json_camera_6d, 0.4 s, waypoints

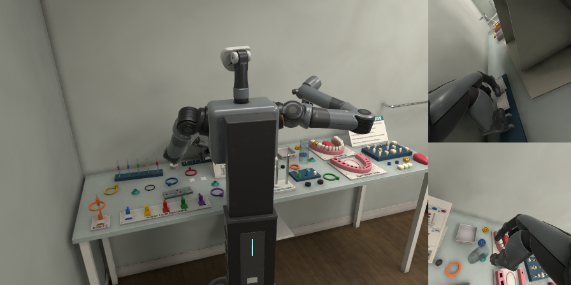R 509 -159 1753, 3 92 40, 22 -40 89, 17, tips 17 23 124, 26 69 125, 6 44 75, -13 40 67. L -44 99 2011, 8 90 44, -90 25 -36, 14, tips 18 -25 107, 26 -68 109, 6 -44 75, -13 -40 67. Base. Camera 1754, -4 -92 -40
{"right": {"position": [0.509, -0.159, 1.753], "rotation": [-0.976, -0.058, 0.211, 0.217, -0.396, 0.892], "gripper": 0.017, "thumb": [0.017, 0.023, 0.124], "index": [0.026, 0.069, 0.125], "middle": [0.006, 0.044, 0.075], "ring": [-0.013, 0.040, 0.067]}, "left": {"position": [-0.044, 0.099, 2.011], "rotation": [0.436, 0.364, -0.823, -0.897, 0.254, -0.363], "gripper": 0.014, "thumb": [0.018, -0.025, 0.107], "index": [0.026, -0.068, 0.109], "middle": [0.006, -0.044, 0.075], "ring": [-0.013, -0.040, 0.067]}, "base": [0.000, 0.000, 0.000]}

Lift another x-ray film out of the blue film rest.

{"right": {"position": [0.509, -0.159, 1.753], "rotation": [-0.976, -0.057, 0.211, 0.217, -0.396, 0.892], "gripper": 0.016, "thumb": [0.017, 0.023, 0.124], "index": [0.026, 0.068, 0.125], "middle": [0.006, 0.044, 0.075], "ring": [-0.013, 0.040, 0.066]}, "left": {"position": [-0.041, 0.100, 2.013], "rotation": [0.436, 0.358, -0.825, -0.896, 0.262, -0.359], "gripper": 0.015, "thumb": [0.018, -0.025, 0.108], "index": [0.026, -0.068, 0.109], "middle": [0.006, -0.044, 0.075], "ring": [-0.013, -0.040, 0.067]}, "base": [0.000, 0.000, 0.000]}
